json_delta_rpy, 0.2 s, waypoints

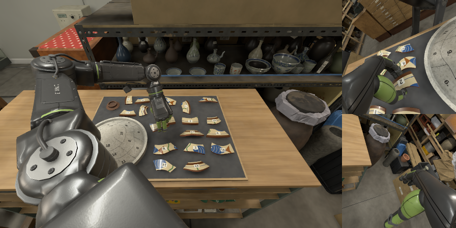R 333 -353 363, 0 0 -100, 100 0 0, 96, tips 15 -12 123, 21 106 124, 4 106 125, -13 107 122, -28 104 102. L 333 393 90, 4 5 -100, 36 93 6, 31, tips 15 -25 124, 24 -71 125, 6 -71 125, -10 -43 56, -22 -42 51. Base. Head 46 46. Camera 77 58 592, 49 50 -72, 71 -70 0

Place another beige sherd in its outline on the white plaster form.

{"right": {"position": {"x": -0.4, "y": 0.1, "z": 0.1}, "thumb": {"thumb_x": 0.0, "thumb_y": 0.1, "thumb_z": 0.0}}, "left": {"position": {"x": -15.7, "y": 19.3, "z": 15.2}, "rotation": {"roll": 1.7, "pitch": -0.6, "yaw": 16.5}, "grip": 0.17, "thumb": {"thumb_x": 0.6, "thumb_y": -10.2, "thumb_z": -2.1}, "index": {"index_x": -0.2, "index_y": 5.2, "index_z": -1.2}, "middle": {"middle_x": -0.4, "middle_y": 3.8, "middle_z": -1.5}, "ring": {"ring_x": -0.1, "ring_y": -0.3, "ring_z": -0.3}, "little": {"little_x": 0.4, "little_y": -0.1, "little_z": 0.1}}, "base": {"forward": 0.0, "left": -0.1, "turn_left": 0.0}, "head": {"pan": -0.1, "tilt": 0.0}}
